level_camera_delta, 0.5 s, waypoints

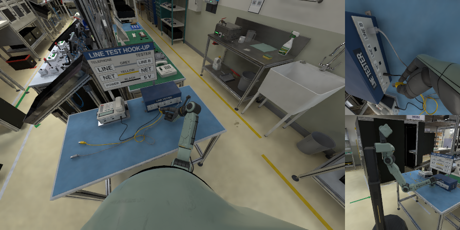R -75 635 563, -94 7 34, 8 100 3, 1, tips 18 41 149, 22 67 151, 8 54 76, -13 51 68. Base. Head -12 50. Camera 716, 0 77 64, 100 0 0

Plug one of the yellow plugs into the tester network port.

R540531559486510507499t502516495i502484494m500499501r500500500 B500500500
